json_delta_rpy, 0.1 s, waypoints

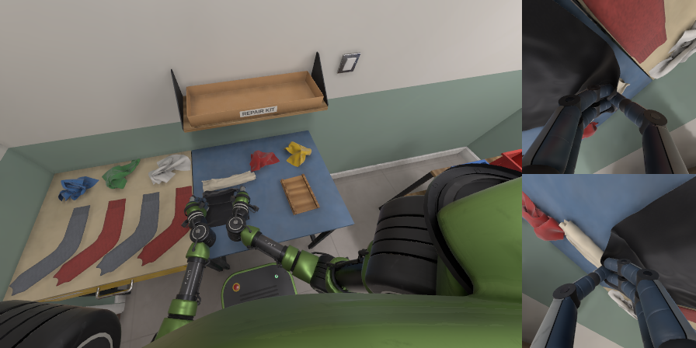R 504 -2 855, 69 6 -72, -62 57 -55, 0, tips 0 -7 145, 12 2 146, -12 3 147. L 506 170 856, 69 -7 -72, 62 56 54, 0, tips 0 9 145, 12 -2 146, -12 -2 147. Base. Camera 98 -15 1669, 51 -12 -85, -23 -97 0

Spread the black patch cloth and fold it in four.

{"right": {"position": {"x": 26.9, "y": -0.3, "z": 10.5}, "rotation": {"roll": -0.1, "pitch": 1.1, "yaw": -0.1}, "thumb": {"thumb_x": 0.0, "thumb_y": 27.7, "thumb_z": -17.1}, "index": {"index_x": 0.0, "index_y": -18.9, "index_z": -10.8}, "middle": {"middle_x": 0.0, "middle_y": -23.8, "middle_z": -13.8}}, "left": {"position": {"x": 26.4, "y": 0.2, "z": 10.0}, "rotation": {"roll": -0.1, "pitch": 1.0, "yaw": -0.2}, "thumb": {"thumb_x": 0.0, "thumb_y": -27.1, "thumb_z": -16.0}, "index": {"index_x": 0.0, "index_y": 18.9, "index_z": -11.7}, "middle": {"middle_x": 0.0, "middle_y": 23.8, "middle_z": -13.6}}}
